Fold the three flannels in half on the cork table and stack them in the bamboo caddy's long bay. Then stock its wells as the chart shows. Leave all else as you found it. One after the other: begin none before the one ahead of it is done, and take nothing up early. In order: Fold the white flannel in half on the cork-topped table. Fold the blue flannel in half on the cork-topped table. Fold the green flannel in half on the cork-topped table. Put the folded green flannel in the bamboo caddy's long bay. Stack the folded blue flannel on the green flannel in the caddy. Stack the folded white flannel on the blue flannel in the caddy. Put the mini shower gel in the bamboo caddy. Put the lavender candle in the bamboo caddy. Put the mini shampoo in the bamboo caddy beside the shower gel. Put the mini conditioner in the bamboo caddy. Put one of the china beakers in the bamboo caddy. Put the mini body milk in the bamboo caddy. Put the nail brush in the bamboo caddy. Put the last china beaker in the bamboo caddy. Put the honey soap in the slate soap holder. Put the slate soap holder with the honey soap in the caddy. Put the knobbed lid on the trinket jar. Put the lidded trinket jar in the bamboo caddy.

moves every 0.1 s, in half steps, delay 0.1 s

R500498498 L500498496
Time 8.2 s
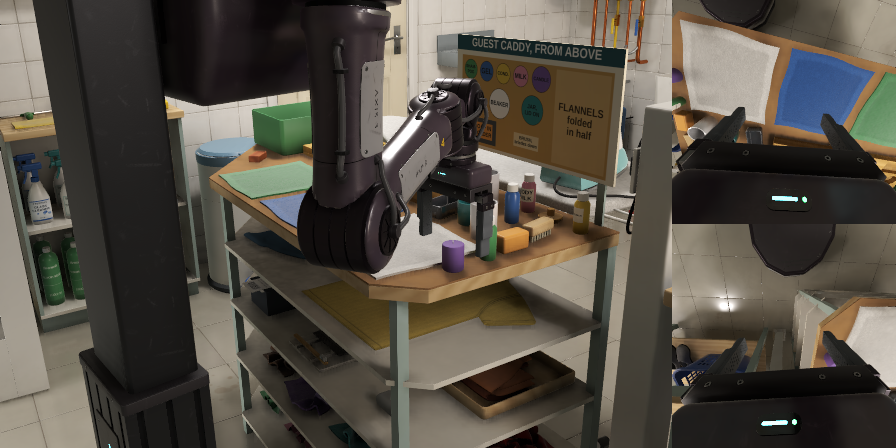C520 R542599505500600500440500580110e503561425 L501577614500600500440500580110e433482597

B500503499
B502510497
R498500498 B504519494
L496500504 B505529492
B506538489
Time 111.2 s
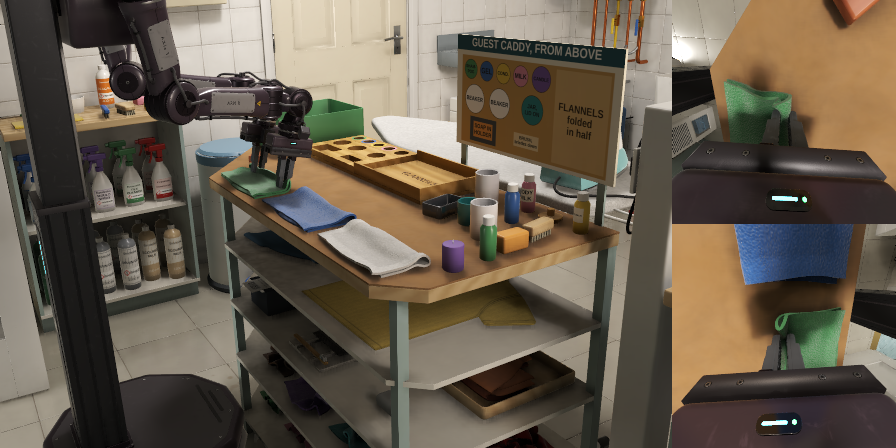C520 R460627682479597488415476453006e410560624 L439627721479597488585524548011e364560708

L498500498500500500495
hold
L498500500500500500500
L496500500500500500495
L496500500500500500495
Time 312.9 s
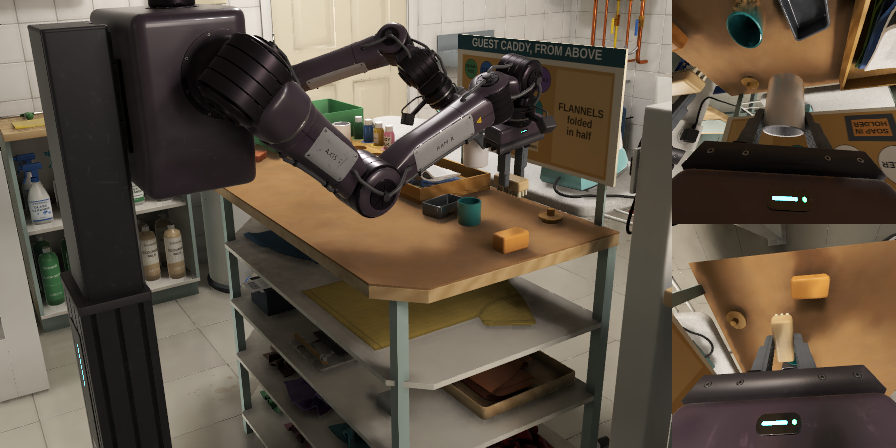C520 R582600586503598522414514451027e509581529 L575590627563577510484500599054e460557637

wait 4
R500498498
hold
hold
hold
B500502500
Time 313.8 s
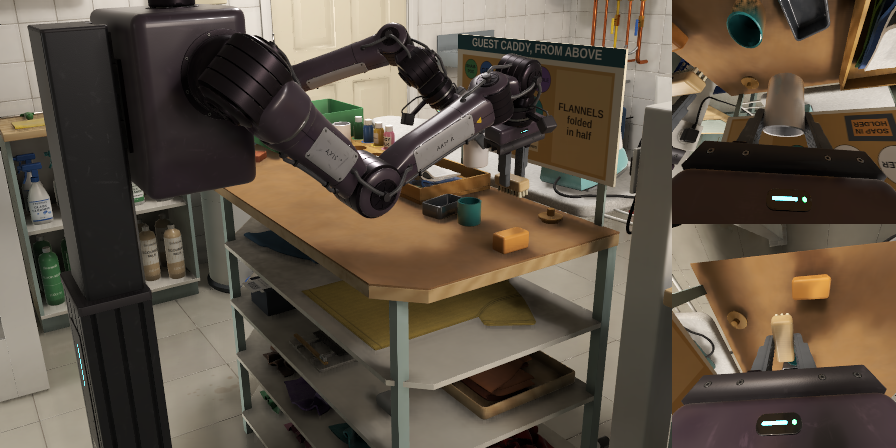C520 R583600586504598522414514451027e509581529 L575590627563577510484500599054e460557637

B500506500
R496498498 B500512500
B500518500
B500525500
B500532500
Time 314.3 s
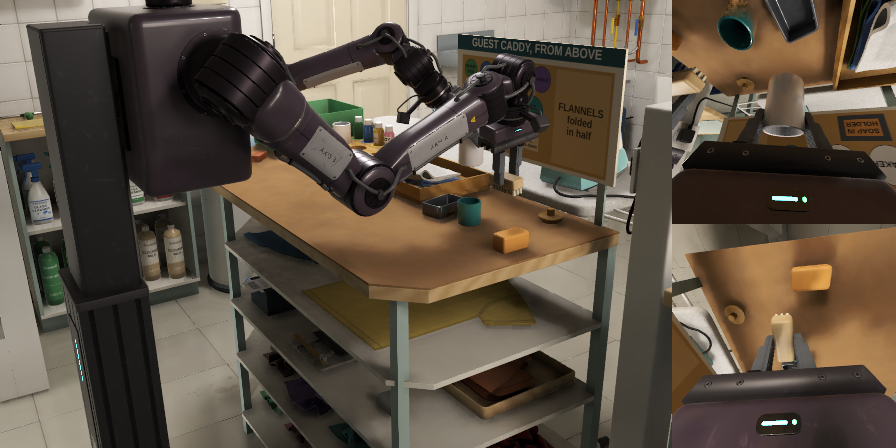C520 R579600592503597522414514451027e505581535 L572590633563577511484500599054e457557644

B500537499
B501542499
B501547500
B500552500
L496498502 B500555499
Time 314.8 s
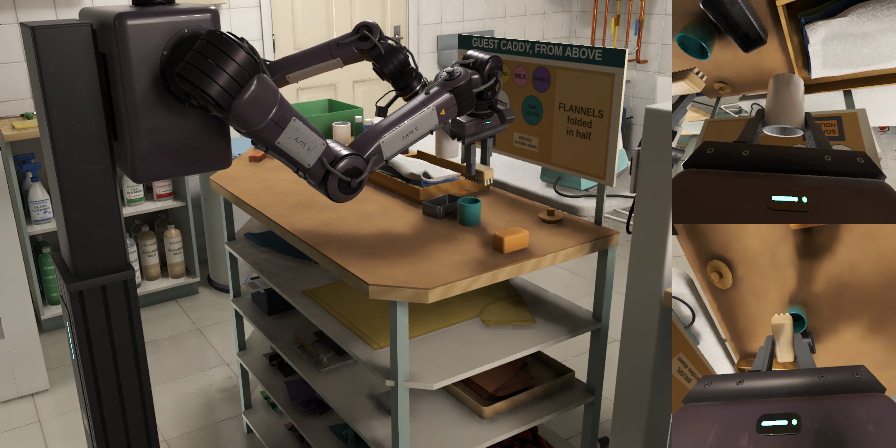C520 R569600610503597522414514451027e496581551 L561590651563577511484500599054e448557660

B501558499
B501561499
B500564499
B500566499
B501566500
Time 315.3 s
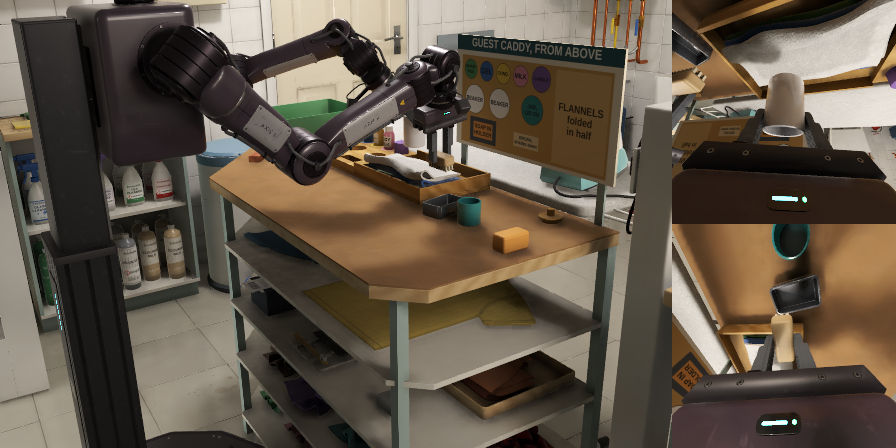C520 R550600642504598522414514451027e476581586 L543590683563577510484500599054e428557695

B501566500
B500566499
B500565499
B500562499
B501560500
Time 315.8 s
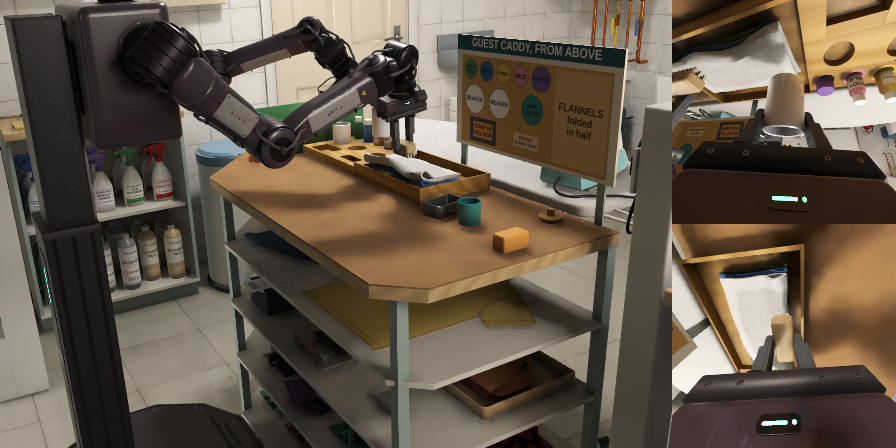C520 R532600673504598522414514452027e459581617 L525590715563577510484500599054e411557726

B501557499
B500554499
B500549499
B500545500
B500540500
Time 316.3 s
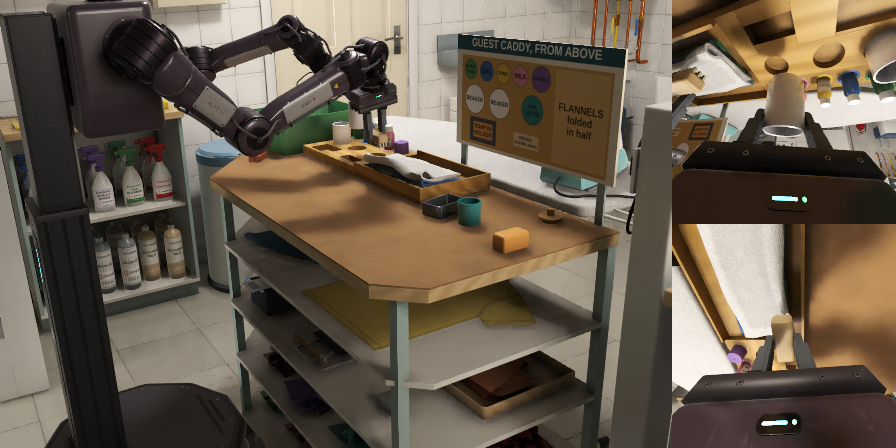C520 R518600698504598522414514452027e444581642 L511590740563577510485500599054e397557751

B500534500
B501528499
B501522499
B500516500
B500509500
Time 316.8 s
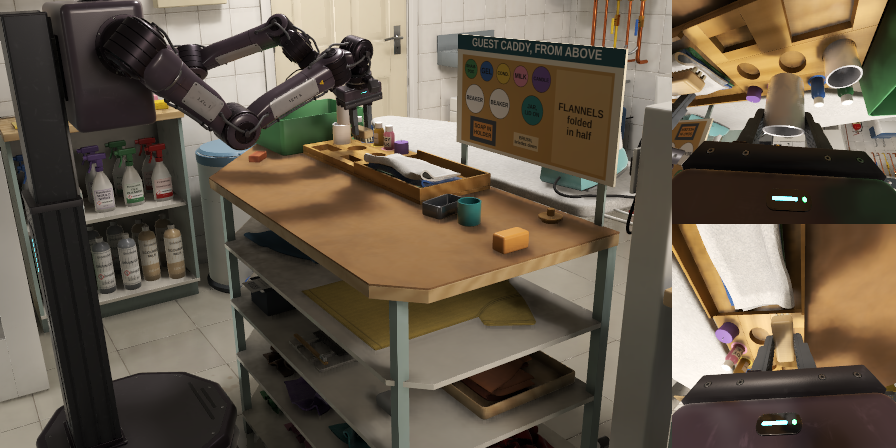C520 R512600710504598522413514452027e438581653 L505590752563577510485500599054e391557762

hold
R498498496
hold
hold
hold
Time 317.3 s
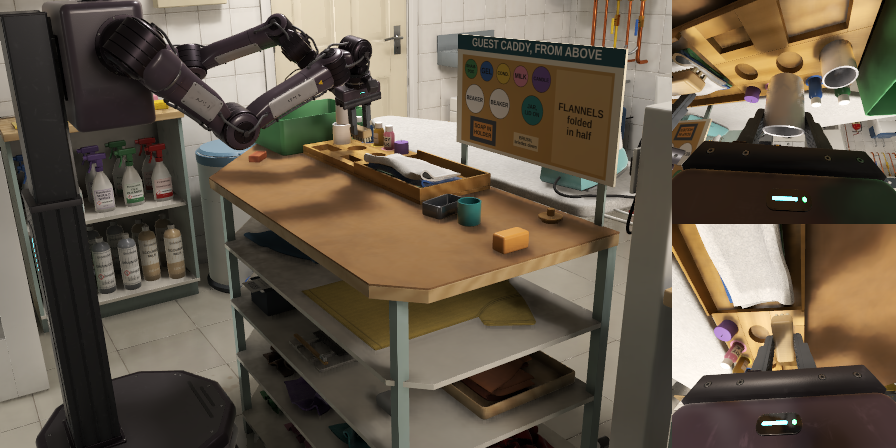C520 R511600711504598522413514452027e437581655 L504590752563577510485500599054e390557764

R494500504 L500502502
R492502508498500502500 L504510502
R489508518498500506500 L512520501
R487512525496498508500 L520530503500498500500
R483516531496498508500 L522536507
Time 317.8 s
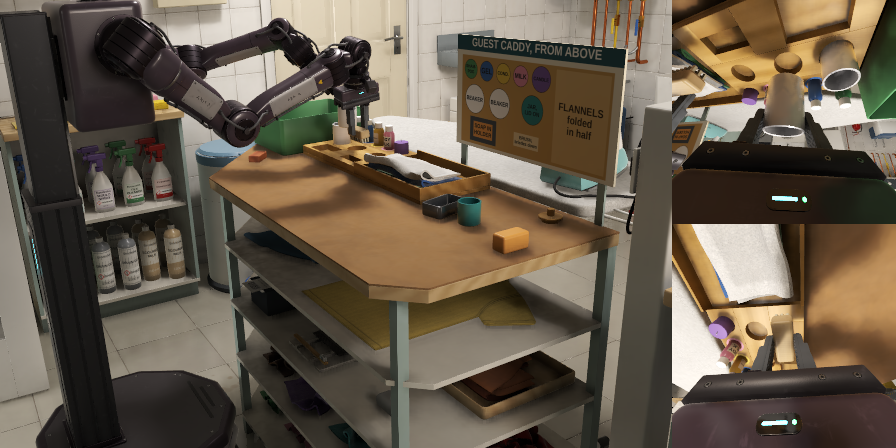C520 R510601714501598520413511452027e437580656 L507593753563577510485500599054e390558764

R480516537496500510500 L520536507
R480516535496500510500 L514532505
R483516529496498508500 L508526500
R485518519 L502522500
R489518514498500502500 L498518498
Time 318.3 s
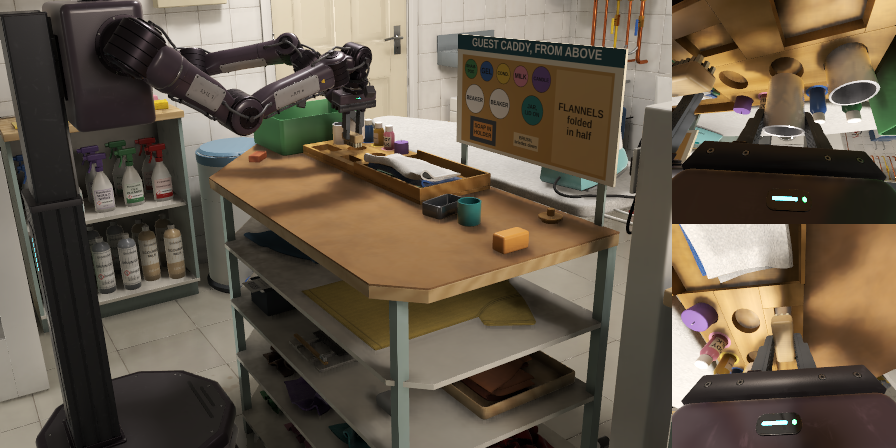C520 R505607724492598516413501450027e439573661 L512603755563577510484500599054e392560761

R492522506 L498516498
R496520502 L498514498
R496518500 L498508498
R496514500 L498504498
R496510500
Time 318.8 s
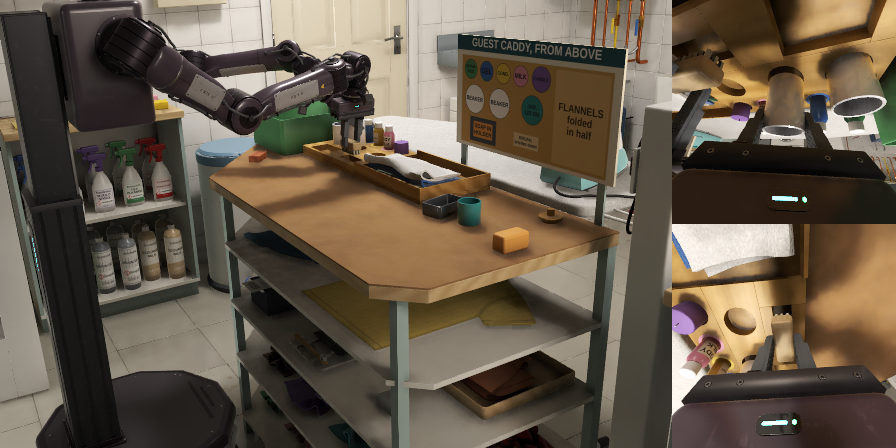C520 R504613726492599515413500450027e439574661 L512607755563577510484500599054e392561760

R498506498
hold
hold
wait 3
L498496496
R498496496
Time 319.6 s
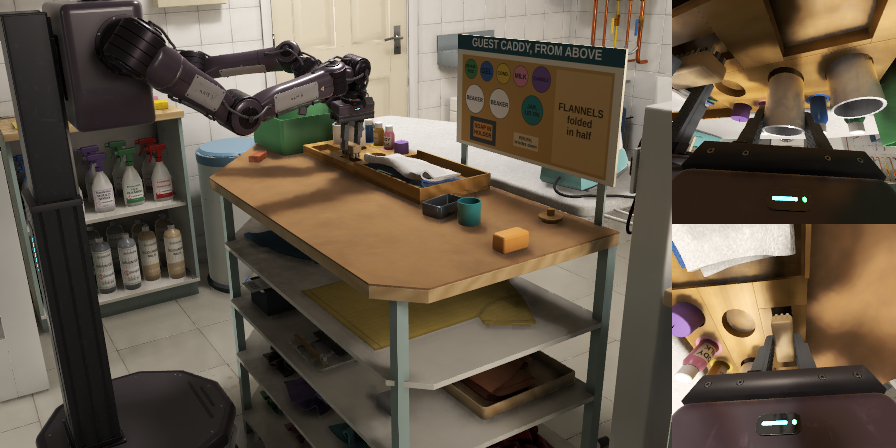C520 R504614726492599515413500450027e438574661 L512607755563577510484500599054e392561760

hold
hold
hold
R496500496
hold
R496502498 L498500498
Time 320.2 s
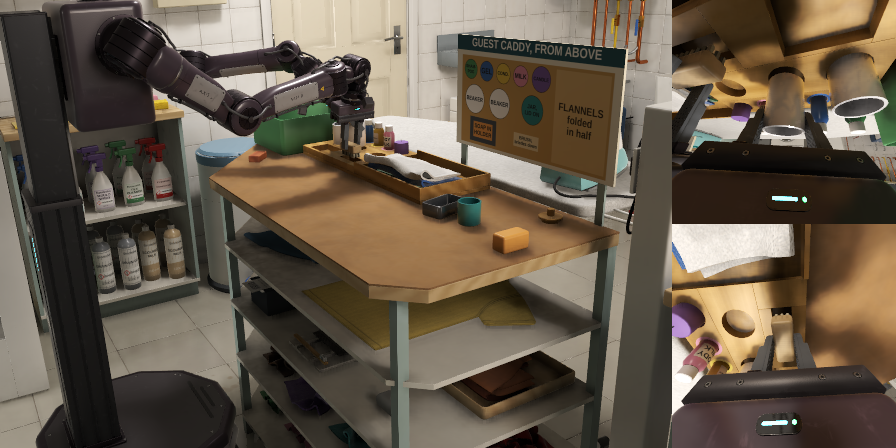C520 R504614725492599515413500450027e438574661 L512607755563577510484500599054e392561760

R498502498 L498504498
R498506498 L498506496
R498506496 L498506496
R496506496 L498506498
R496506498 L498506498
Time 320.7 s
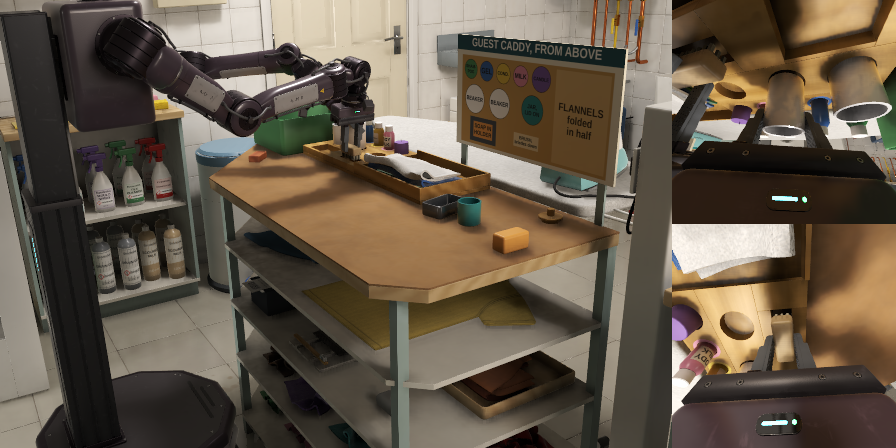C520 R504616725492599515413500450027e438575661 L512609755563577510484500599054e392562760

R498506498 L496506498
R498506498 L496504498
L498502500
R496500496 L498500498
hold
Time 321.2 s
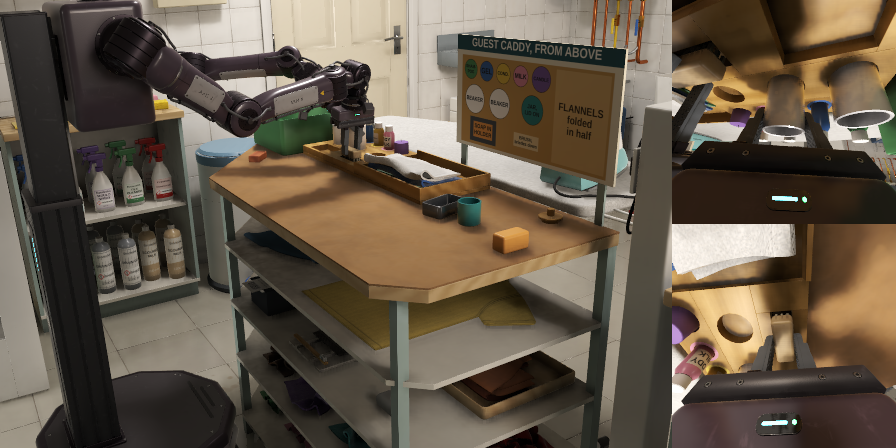C520 R504618725492599515413500450027e438575660 L512611755563577510484500599054e392562759

hold
R498498498
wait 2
L498498498
R498500498 L498500498
R498502498 L498502498
R498504496 L496504498
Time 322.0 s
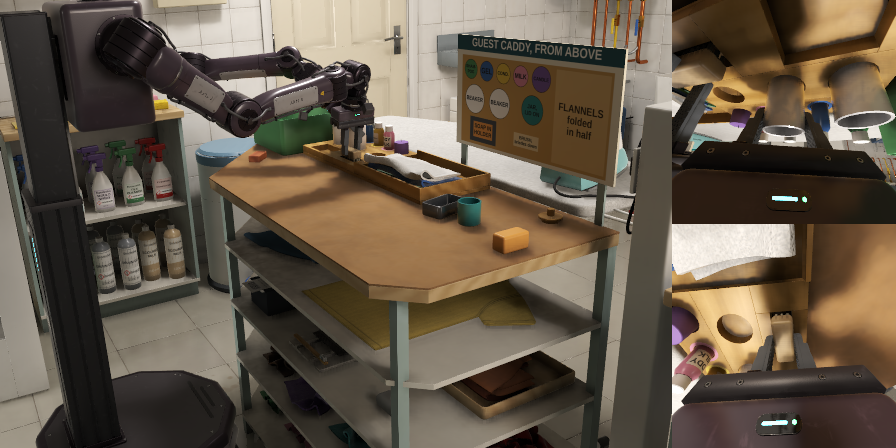C520 R504618726492599515413500450027e438575660 L512611755563577510484500599054e392562759

R496506496 L496504498
R496506498 L498504498
R498504498 L498504498
R498502498 L496502498
R498502496 L496500498
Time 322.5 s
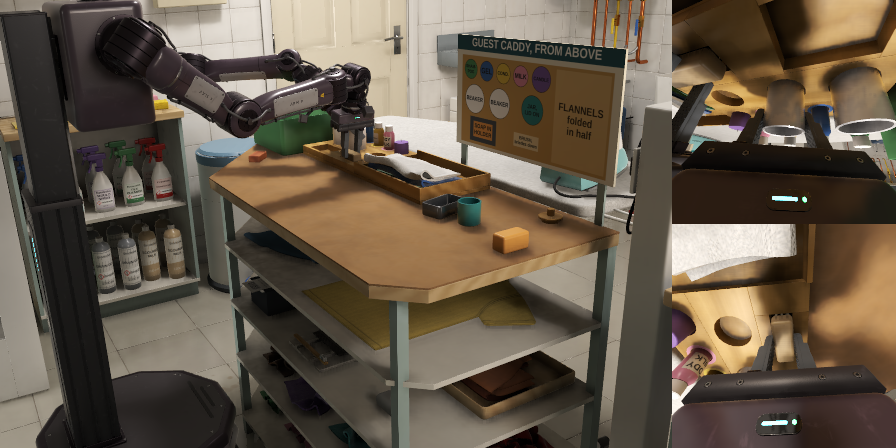C520 R504620726492599515413500450027e438575660 L512613754563577510484500599054e391563759

hold
L498498498
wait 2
R498498498500500500513 L498498498500500500509
hold
R496498498
hold
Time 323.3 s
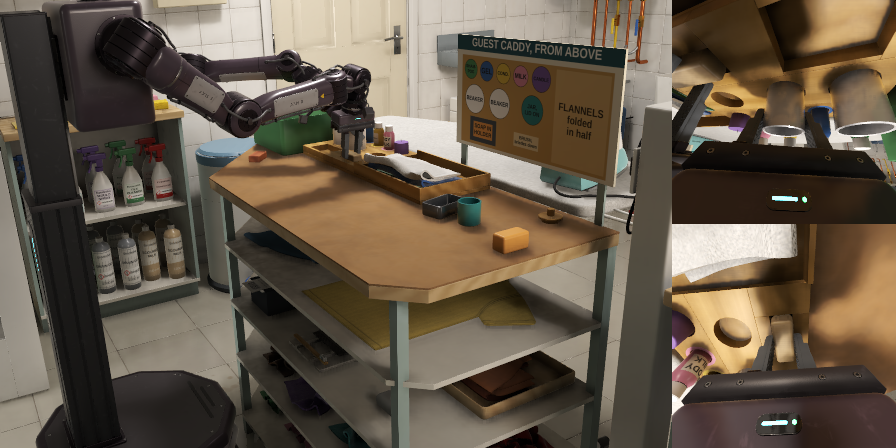C520 R504620725492599515413500450028e438575660 L512614755563577510484500599057e392563759

hold
hold
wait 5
R498494496 L496494498
R500490496 L492490498
R500484496 L488484497
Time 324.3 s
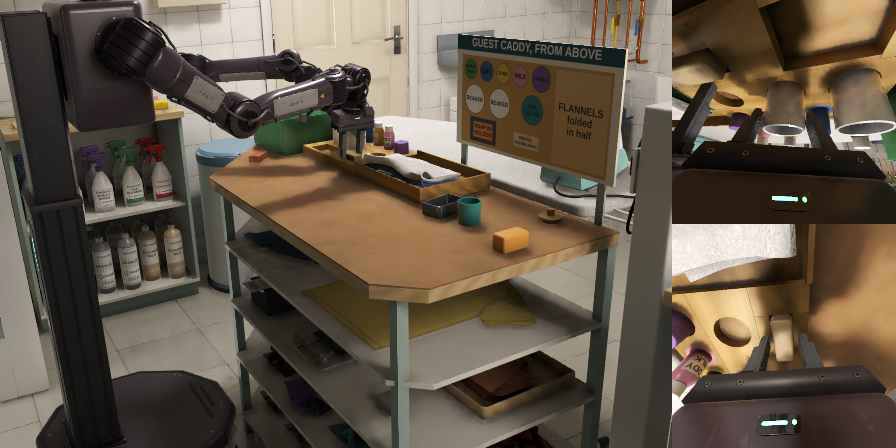C520 R504619725492599515413500450040e438575660 L512613754563577510484500599063e391563759

R498478494 L486478497
R498472492 L484472495
R500468492 L480468495
R502462492 L476464495
R503460488 L472462497500498500500e493490514
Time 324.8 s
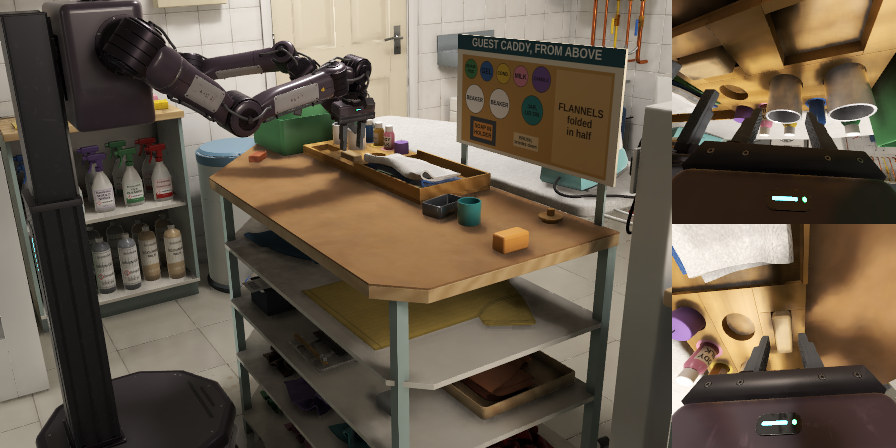C520 R505612724492599515413500450040e439574661 L507605754563577510484500599063e388563763

R503462480500500498500 L468462503500496502500
R507468470500500496508 L460468510498494504500
R512476458498500492500 L449478520498490508500
R514484447498502490517 L441490531497486512503
R515490439499502488500 L436494537495484514500
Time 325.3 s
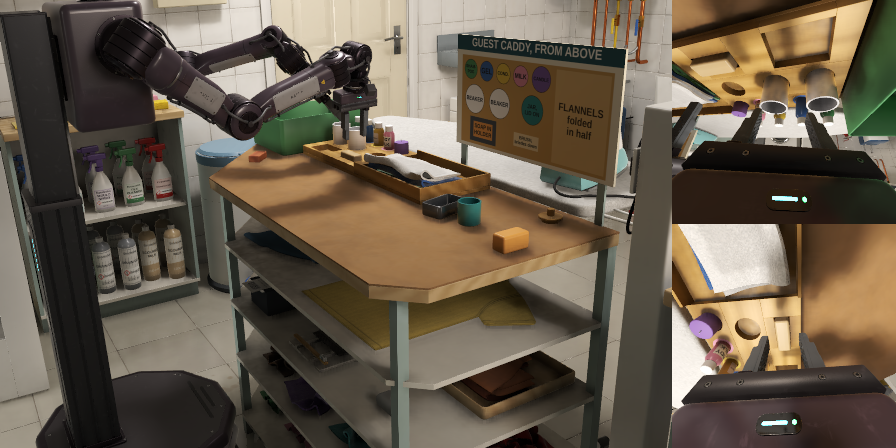C520 R508604715497599514413505451057e439578657 L495598759558580514476501597063e384562767

R517490435497500486510 L432498541493482514505
R517490435497500486500 L430498541495482514500e481488519
R519492435499502486508 L430498543495482514506e481474525
R519492435499502486500 L432496543495482514500e479456533
R517492439497500488509 L434498539495482514500e476438539
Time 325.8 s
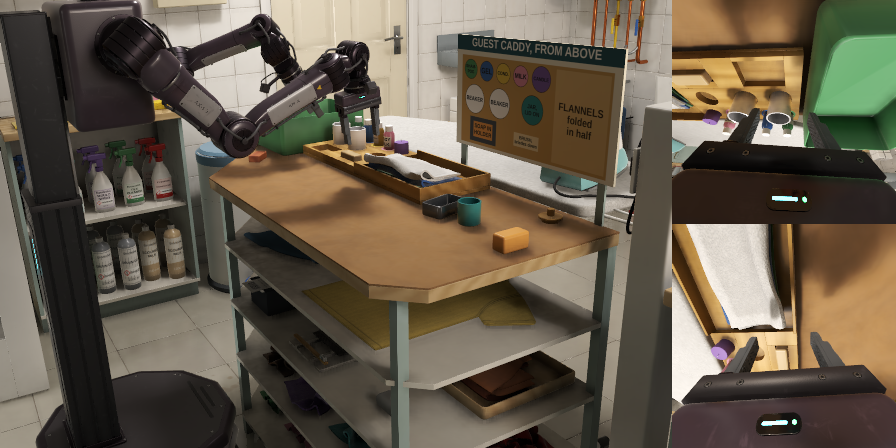C520 R513602698511599512414516452075e437586647 L477598771545588518460501592069e377557774

R514492445496500490500 L440498535495484514500e474434537
R510494456498502492500 L453498528496488510500e481446525
R505496470500502494500 L469498517498492506500e487470513
R503498484500500496500 L482498507500496504500e500482504
hold
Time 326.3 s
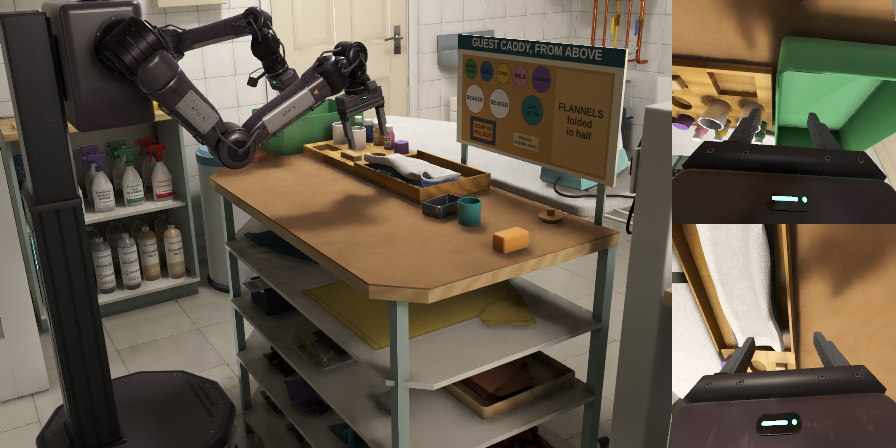C520 R516601688518598511415521452084e436589643 L466598777536591520451500587069e371546781

hold
hold
hold
hold
B500499500
B500496500
